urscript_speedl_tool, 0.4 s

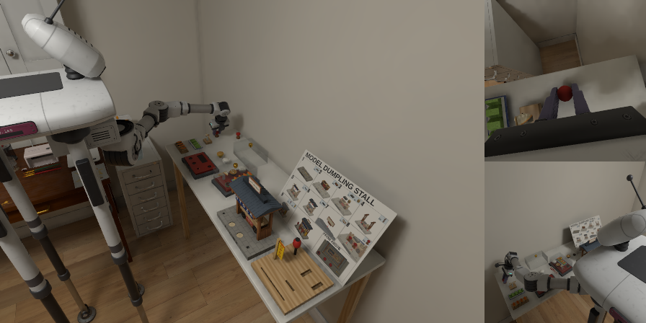R -148 833 1544, -23 88 41, 87 0 50, 25. Base. Camera 862, 1 56 83, 100 -1 0

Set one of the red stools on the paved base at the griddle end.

speedl(in_tool([0.028, 0.000, -0.052, 0.00, 0.00, 0.00]), a=5)
rq_move(254)
set_base([0.000, 0.000, 0.000])
